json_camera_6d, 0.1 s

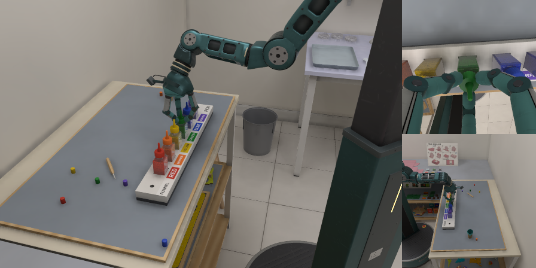R -66 -55 1188, 4 83 56, 75 -40 53, 21, tips 0 -18 151, 16 9 151, -17 10 151. Base. Camera 706, -1 -84 -54
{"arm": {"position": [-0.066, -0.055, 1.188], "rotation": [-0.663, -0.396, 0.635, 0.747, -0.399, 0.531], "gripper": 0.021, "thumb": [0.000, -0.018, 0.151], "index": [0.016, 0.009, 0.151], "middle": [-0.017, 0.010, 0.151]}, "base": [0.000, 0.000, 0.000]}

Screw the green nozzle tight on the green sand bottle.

{"arm": {"position": [-0.066, -0.054, 1.188], "rotation": [-0.246, -0.520, 0.818, 0.968, -0.179, 0.177], "gripper": 0.006, "thumb": [0.000, 0.002, 0.140], "index": [-0.012, -0.007, 0.132], "middle": [0.011, -0.006, 0.132]}, "base": [0.000, 0.000, 0.000]}
